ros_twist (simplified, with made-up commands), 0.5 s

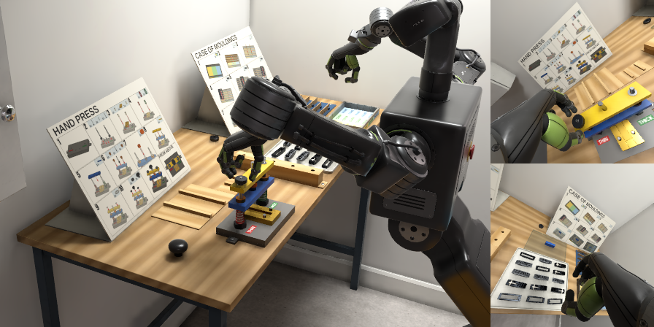R 344 -422 234, 0 0 -100, 94 -34 0, 15, tips 17 26 106, 17 68 108, 7 44 74, -10 40 66, -21 39 60. L 401 138 165, 1 0 -100, -100 -4 -1, 35, tips 15 -22 124, 23 -72 125, 6 -72 125, -10 -40 66, -21 -39 60. Base. Camera -162 1338 828, 38 -82 -43, -90 -43 2

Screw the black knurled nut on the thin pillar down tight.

right_twist: {linear: {x: 0.000, y: -0.002, z: -0.001}, angular: {x: 0.00, y: 0.00, z: 0.00}}
right_gripper: {position: 0.015}
right_thumb: {thumb_x: 0.000, thumb_y: 0.000, thumb_z: 0.000}
right_index: {index_x: 0.000, index_y: 0.000, index_z: 0.000}
right_middle: {middle_x: 0.000, middle_y: 0.000, middle_z: 0.000}
right_ring: {ring_x: 0.000, ring_y: 0.000, ring_z: 0.000}
right_little: {little_x: 0.000, little_y: 0.000, little_z: 0.000}
left_twist: {linear: {x: 0.002, y: 0.000, z: -0.020}, angular: {x: -0.02, y: -0.01, z: 1.83}}
left_gripper: {position: 0.035}
left_thumb: {thumb_x: 0.000, thumb_y: 0.000, thumb_z: 0.000}
left_index: {index_x: 0.000, index_y: 0.000, index_z: 0.000}
left_middle: {middle_x: 0.000, middle_y: 0.000, middle_z: 0.000}
left_ring: {ring_x: 0.000, ring_y: 0.000, ring_z: 0.000}
left_little: {little_x: 0.000, little_y: 0.000, little_z: 0.000}
cmd_vel: {linear: {x: 0.000, y: 0.000}, angular: {z: 0.000}}
